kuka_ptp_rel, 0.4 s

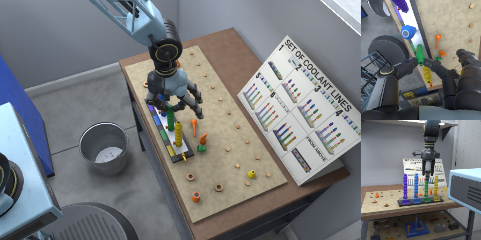R joints -31 27 -31 126 27 31 13, 579 44 184, 4 0 -100, 84 -54 3, 9, tips 0 -18 174, 30 94 176, 0 14 176, -30 95 176. Torso joints 581. Base. Camera 298 -450 957, 30 47 -83, 84 -54 0

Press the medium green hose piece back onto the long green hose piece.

PTP_REL {A1 -0.51, A2 -0.45, A3 -0.60, A4 0.01, A5 -0.32, A6 0.46, A7 0.25}
GRIP(0.0)
SET_thumb({thumb_x 0.0, thumb_y -11.3, thumb_z 6.1})
SET_middle({middle_x 0.0, middle_y 17.4, middle_z 12.1})
SET_torso({t1 0.9})
